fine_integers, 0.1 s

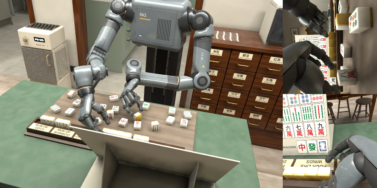R 684 1 69, -7 67 -74, 99 -6 -15, 25, tips 16 17 123, 26 74 125, 6 44 69, -13 41 61. L 522 73 65, 40 71 -57, -91 34 -23, 20, tips 17 -21 123, 26 -71 124, 6 -44 67, -13 -41 60. Base. Camera 1302 377 675, -79 -29 -53, -37 93 5
68419,114,6916,-18574,-16476,-5668,2522,1644,1738,12341,2599,7408,12505,560,4413,6931,-1330,4120,6142,52216,7261,6542,-13701,17399,4372,2020,1661,-2105,12291,2575,-7130,12443,560,-4420,6700,-1330,-4092,6028,0,0,0

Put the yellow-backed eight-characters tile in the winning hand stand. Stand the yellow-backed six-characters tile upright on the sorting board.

67543,-125,7515,-18931,-17727,-4693,2665,1648,1603,12338,2601,7515,12501,560,4406,7382,-1336,4041,6525,52269,7387,7154,-13748,18964,3453,2092,1659,-2023,12393,2573,-7211,12542,560,-4368,7351,-1330,-4042,6521,2,-1,1
